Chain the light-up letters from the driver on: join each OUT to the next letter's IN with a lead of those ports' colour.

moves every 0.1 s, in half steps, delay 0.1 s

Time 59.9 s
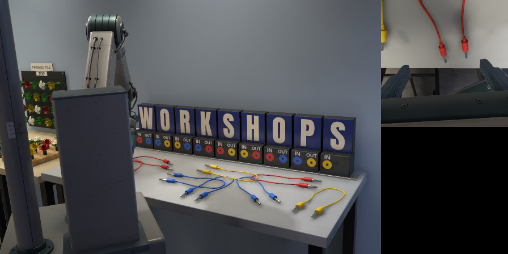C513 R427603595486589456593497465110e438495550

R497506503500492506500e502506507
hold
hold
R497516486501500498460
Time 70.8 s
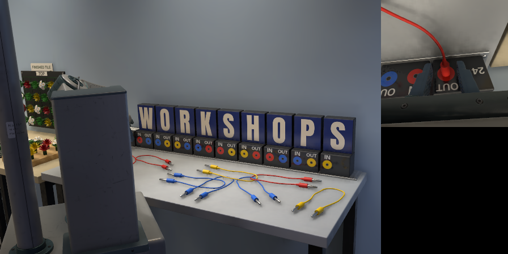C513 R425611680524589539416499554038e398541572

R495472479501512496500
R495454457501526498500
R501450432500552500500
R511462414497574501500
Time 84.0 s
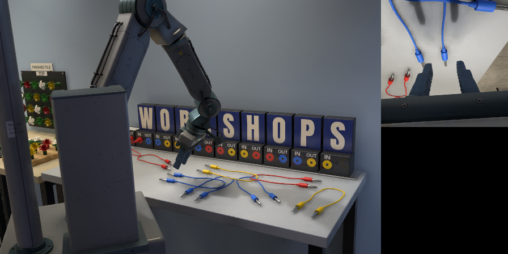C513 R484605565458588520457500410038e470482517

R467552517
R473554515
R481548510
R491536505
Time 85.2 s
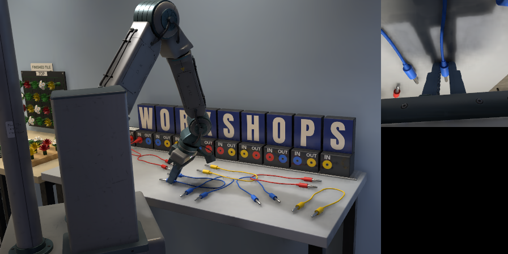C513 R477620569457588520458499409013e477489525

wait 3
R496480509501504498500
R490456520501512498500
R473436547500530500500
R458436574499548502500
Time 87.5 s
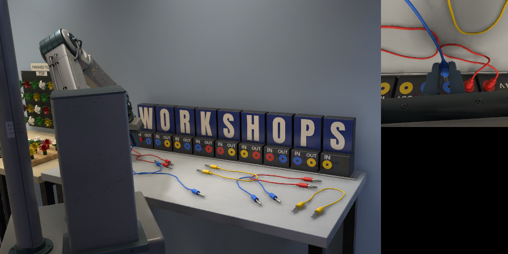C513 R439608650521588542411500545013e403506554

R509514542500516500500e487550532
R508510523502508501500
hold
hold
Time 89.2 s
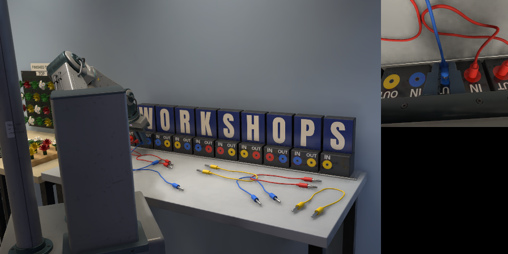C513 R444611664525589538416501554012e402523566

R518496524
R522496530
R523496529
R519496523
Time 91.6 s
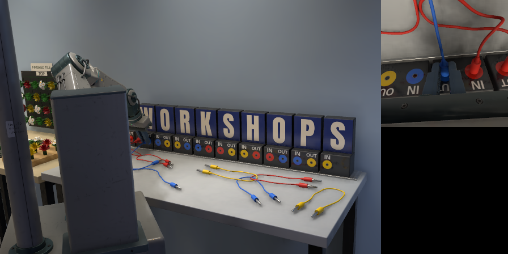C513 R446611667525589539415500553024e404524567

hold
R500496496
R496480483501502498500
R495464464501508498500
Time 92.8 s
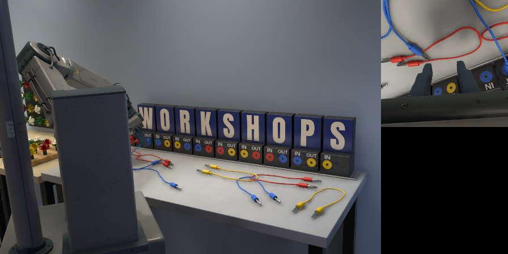C513 R450603628541589520457499590039e385514549

R513508441498526499500
R507506460498516499500
R504502480498508499500
hold
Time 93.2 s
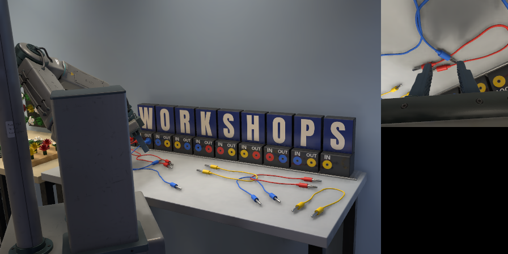C513 R452604617544589512472500596039e380514545

hold
hold
R502502501500498500500
R507508503500488500500
R516514504502474501500
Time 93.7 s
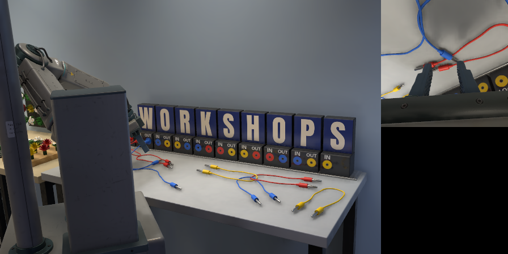C513 R452604617544589512473500596039e380515545

R525524508502454501500
R530532510502438501500
R528536511503430499500
R524536510504430500500
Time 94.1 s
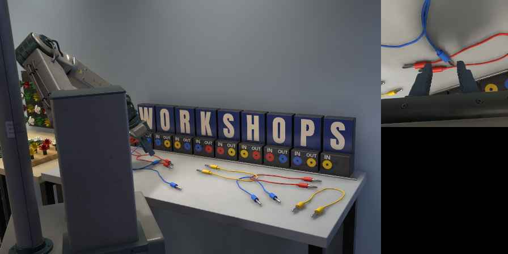C513 R457609618539589524447500585039e391506547

R516534508503442499500
R512532507503458499500
R502528505503476499500
R501522503502490501462
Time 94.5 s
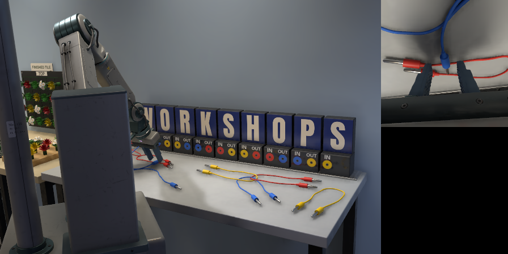C513 R461617620527589538418500557039e418495549

hold
hold
hold
hold
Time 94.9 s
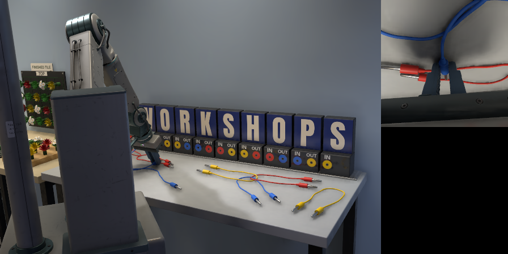C513 R461620620525588540416500554013e424495550

hold
R497478503
R492450510
R476426533
R459426561498502499500
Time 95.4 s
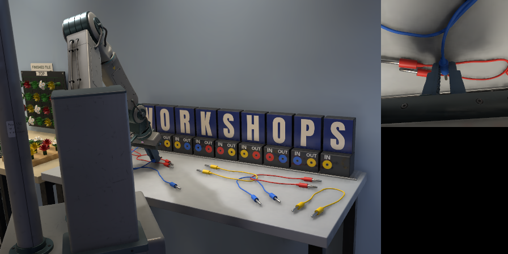C513 R461615621525588540416499554013e421494548

R446458593e411544518
R446496608e432568546
R469522604e466572560
R495526588e495562556
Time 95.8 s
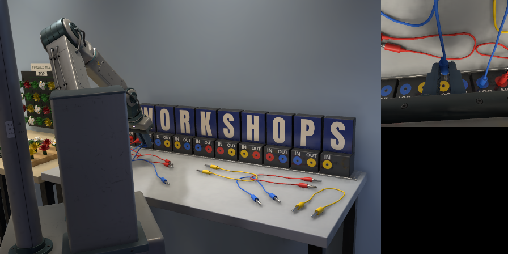C513 R451606637526589539416500554013e405501550

R515520560e513544544
R518516537
R510508517502500501500
R502502507
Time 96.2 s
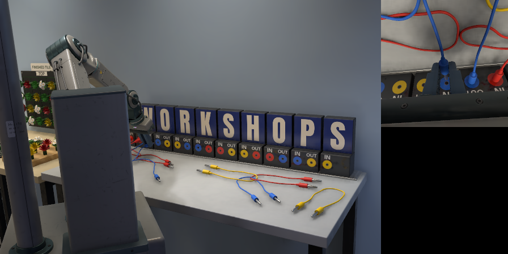C513 R451610651525589539416500554013e405511559

hold
hold
hold
hold
R507498505
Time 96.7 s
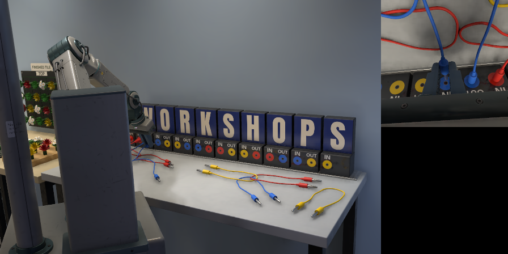C513 R452611652525588539416500554013e406512560

R513498511
R517498517
R516500519
R513500520
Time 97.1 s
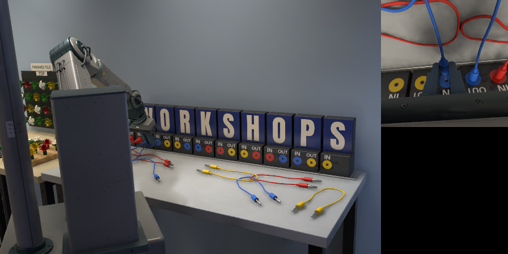C513 R453610654525588539416500554013e407513561

R513500522
R515498521
R516496519
R514496519
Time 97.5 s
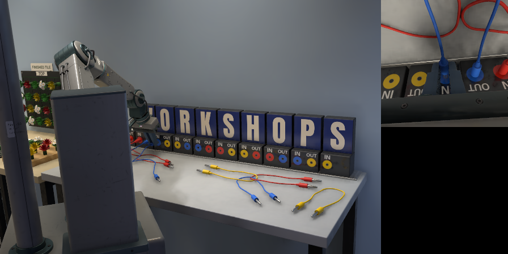C513 R456611657525589538416500554013e409515564

R518496524
R522496530
R525496534
R529496540
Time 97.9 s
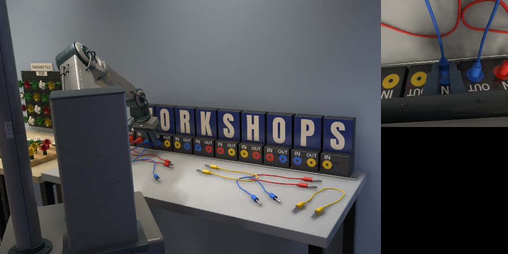C513 R456611657524590536416501554013e411517565

R527496534
hold
hold
R511496511
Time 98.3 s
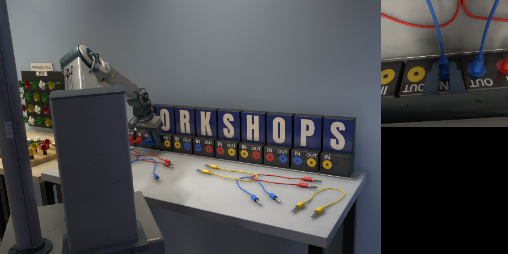C513 R458611661524590537416500554013e413519567

R506496502506502496510
R504496500
R504496500
R501496503
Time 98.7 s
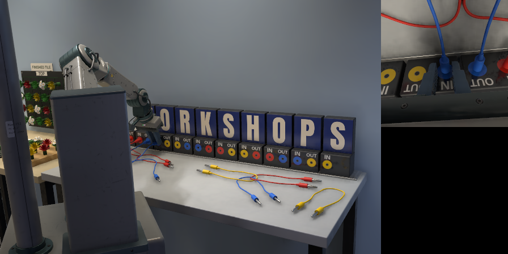C513 R458611661525589538416500554023e412518567

R502496501503500499500
R497496492
R491496486
R488500487
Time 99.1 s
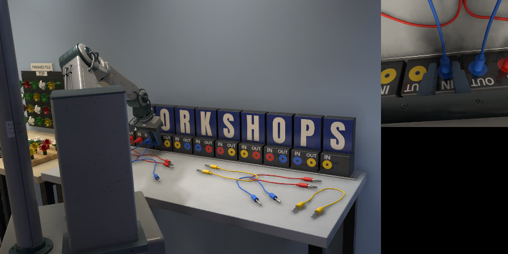C513 R459611660525589539416500554023e412517566

hold
hold
hold
R501500498500500500477
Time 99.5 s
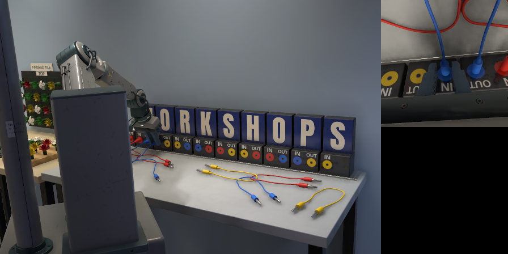C513 R457611659525588539416500554023e410516565

hold
hold
hold
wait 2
R503500503
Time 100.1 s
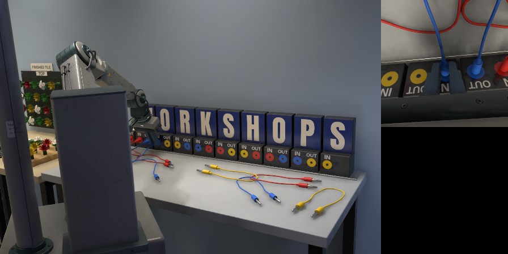C513 R457611659525588539416500554013e410516565

R505498509
R508498512
R513498516
R516500519
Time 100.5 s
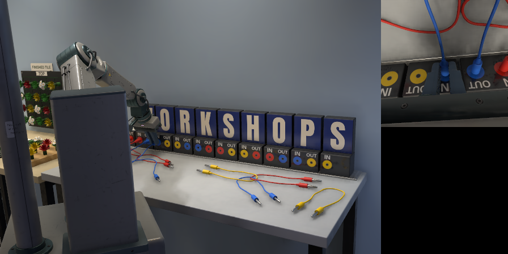C513 R457611659525589538416500554013e411516565

R517500522
R519498523
R519498523505502498500
R520498525
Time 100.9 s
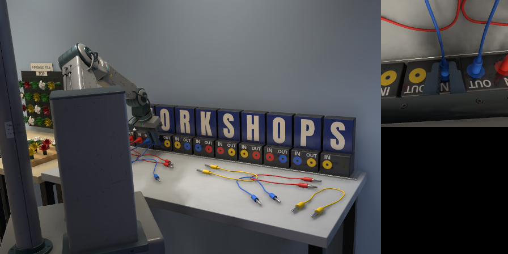C513 R457611660524590537416500554013e412517566

R519498523
hold
hold
R519498523
R520498525
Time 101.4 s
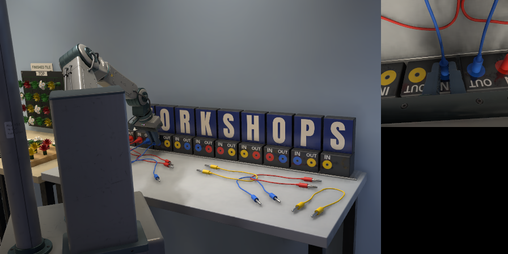C513 R457611660523590537416500554013e412518567

hold
hold
hold
R510498508
R503498499
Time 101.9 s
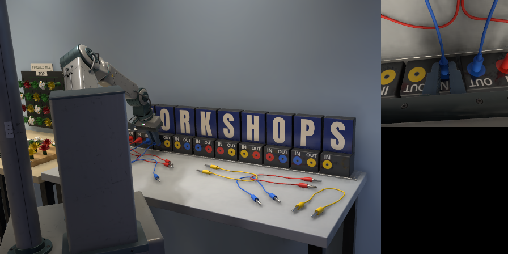C513 R458611660523590537416500554013e413518567

R501498496506500496500
R501498496
hold
R501498496
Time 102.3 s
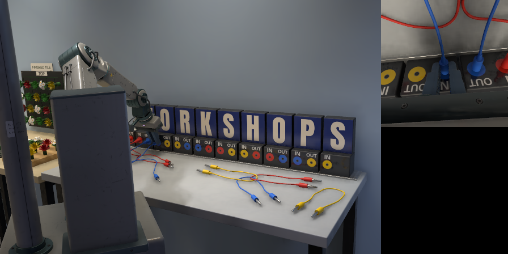C513 R458611660525589539416499554013e412517566

hold
R501498498500500500500 B500500500
hold
hold
hold
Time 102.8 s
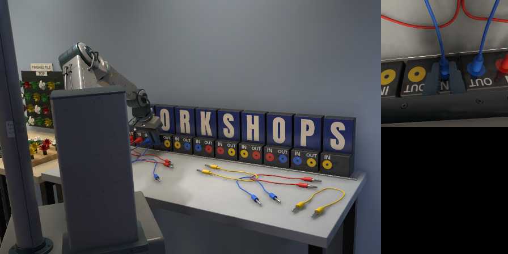C513 R458611660524589540416499554013e412517566

R500500500
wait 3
R500500500500500500525
hold
hold
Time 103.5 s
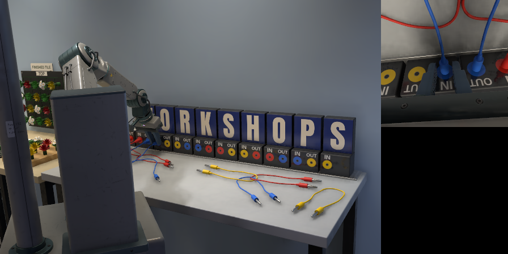C513 R458611660525589539416499554037e412517566

hold
R497494497500498500500
R490478487501492498500
R481460477501480498500
R469456470500454500500
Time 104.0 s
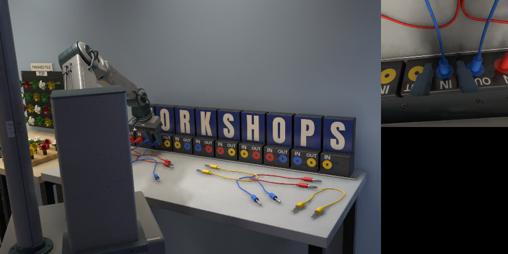C513 R457609660524588540415500552038e412515565

R463462468500430500500
R459470469500418500500
R452476468503414499500
R447484466503412499500
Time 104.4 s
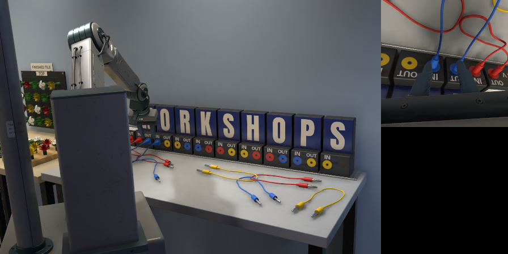C513 R450602653506589546401500513038e425500556

R449490465500412500500
R450496463500412500500
R450500463500412500500
R450504459500412500500
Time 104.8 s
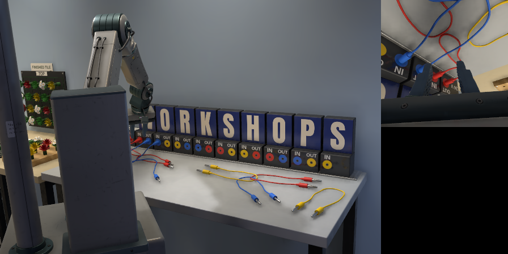C513 R440600646479588542411500455038e444495551

R452504459500414500500e534516511
R454506458500414500500
R454506458500414500500
R458508455498414499500
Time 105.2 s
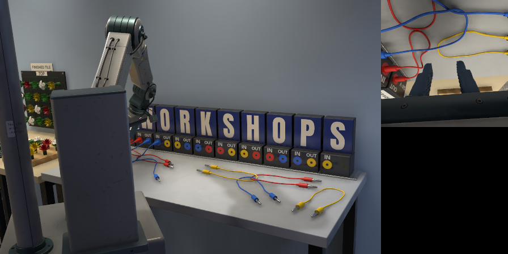C513 R430601638459588523453501412038e452497552

R459508456498414499500
R459506456500414500500
R461506457500414500500
R463508457500414500500
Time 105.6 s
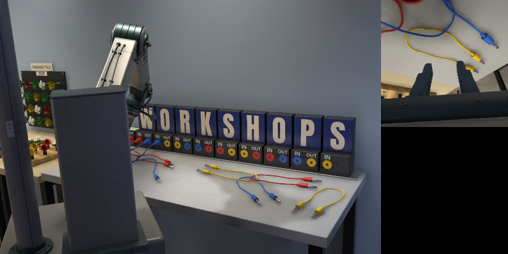C513 R421602629454588495511500401038e454503557

R467508459500416500500
R470508462500426500500
R474506468498438499500
R480504475498454499500
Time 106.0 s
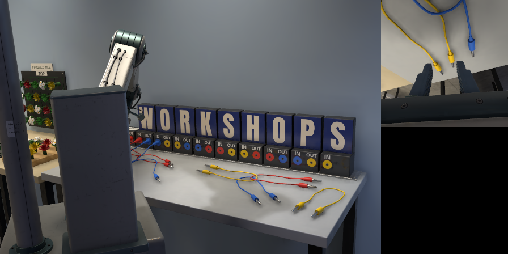C513 R414604621464588470564500423038e451508562

R483504483500470500500
hold
R497500497500496500500
hold
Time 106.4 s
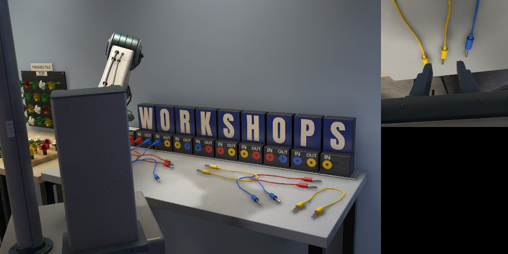C513 R411604617472588462580500440038e448510564

hold
R495512491500506500500
R489526485500512500500
R483542478501518498500
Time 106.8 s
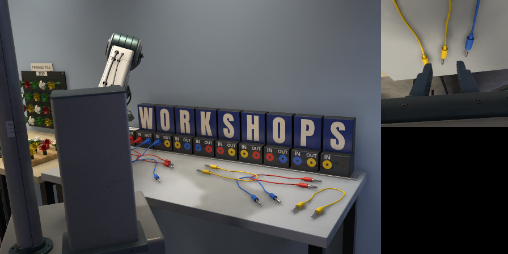C513 R411605617471588462580500439038e448510564

R481552477501520498500
R485556479500518500500
R491550486500514500500
R494536493502508501500
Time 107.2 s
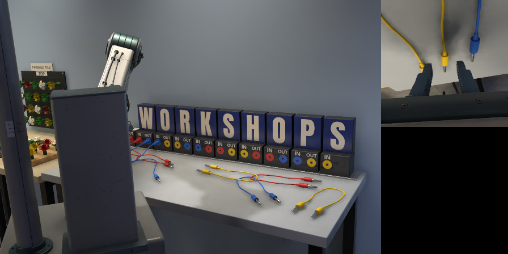C513 R407615612468588466571499430038e448510564

R496524499e493506506
R498512499
hold
hold
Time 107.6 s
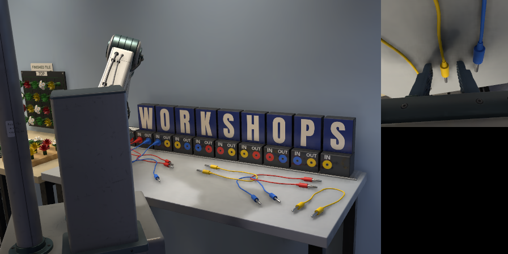C513 R406620611466589468569500428038e447511565

R500500500500500500462
hold
hold
hold
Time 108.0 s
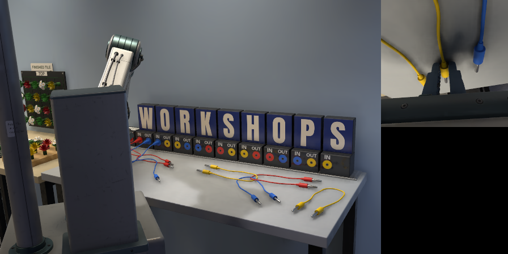C513 R407620611466589468569500427013e447511565

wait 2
R502478501500510500500
R506458502500522500500
R513444510500546500500
R520446514499566502500
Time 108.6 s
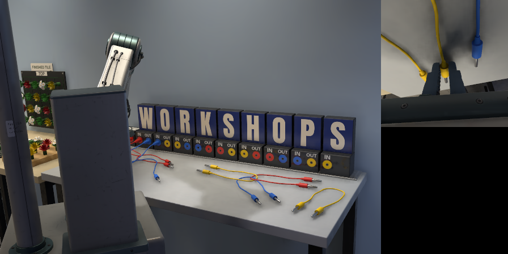C513 R407617612464589471564500423013e448508563

R530454523499580502500
R540462524500582500500
R547474529500584500500
R552482531500584500500
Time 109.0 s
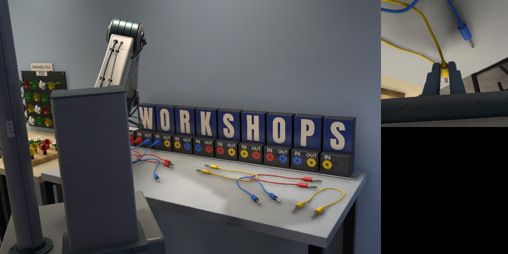C513 R413607616454589492518500402012e452498553

R557490531499584502500
R559496530500582500500
R559500530500582500500
R561502531500584500500
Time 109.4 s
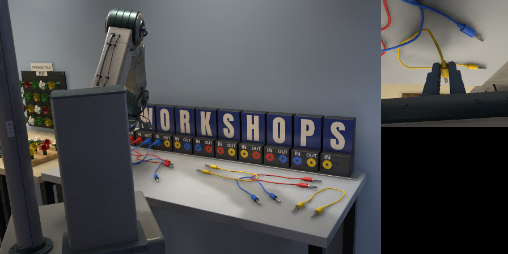C513 R424605622457588518460499408012e453492546

R561504531500584500500
R561504531500584500500
R559506530500582500500
R561508531500584500500
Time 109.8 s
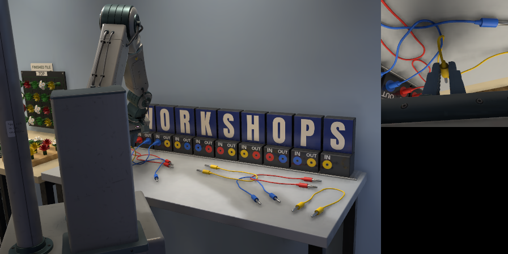C513 R436605628474589539416499446012e449489543

R561510531500584500500e415510520
R559512530499584502500
R555514530497582501500
R553516530498578499500
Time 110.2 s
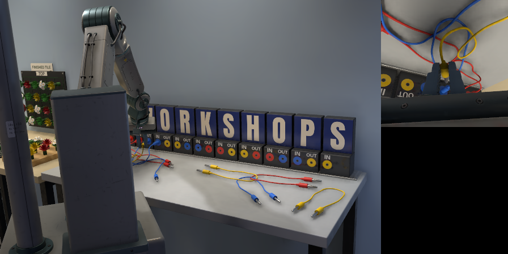C513 R449607634500589546400499502012e434491546

R544516530499566497500
R536516527499552497500
R529514524500534500500
R522512521500520500500
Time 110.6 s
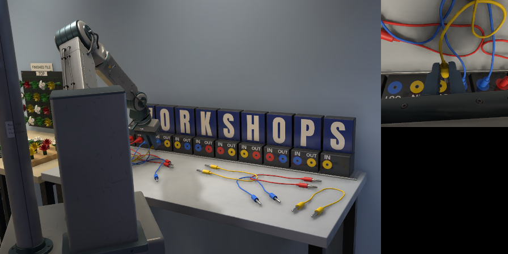C513 R458609640521589541411500546012e413502555

R512506513
hold
hold
R501500498
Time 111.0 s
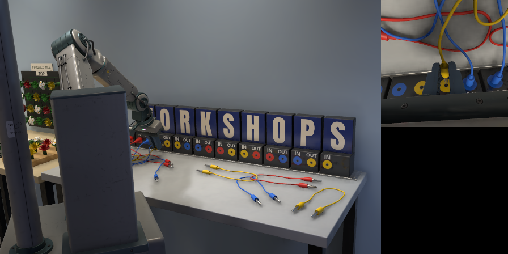C513 R461611643525588539416500554012e410507558

hold
hold
R506498507500502500500
R510498513
